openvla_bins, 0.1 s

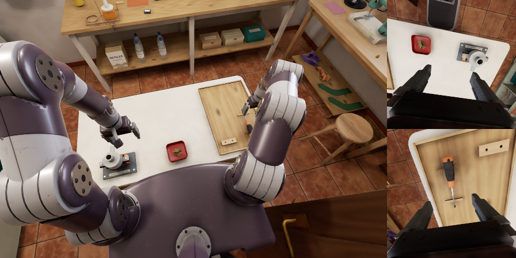R 333 -102 987, 0 45 89, -97 21 -10, 94. L -280 36 721, 0 45 89, -97 21 -11, 94. Base. Head -13 63. Camera 973, 0 -45 -89

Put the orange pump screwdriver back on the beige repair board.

128 128 127 128 129 127 255 128 128 128 128 128 128 255 128 128 128 128 128
